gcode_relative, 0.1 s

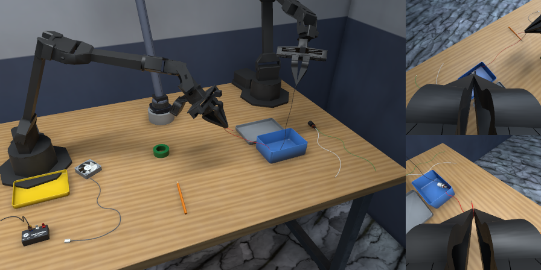R 375 32 165, 53 39 -75, 61 -79 2, 1. L 386 294 241, 41 -45 -79, -76 -65 -3, 0. Camera 1064 -459 699, -71 43 -56, 52 85 0

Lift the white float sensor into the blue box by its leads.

T1 G91 G1 X0.0 Y0.0 Z0.0 A0.0 B0.0 C0.0 S1.8
T2 G91 G1 X-1.8 Y-1.6 Z-3.1 A0.2 B0.0 C-0.6 S0.0
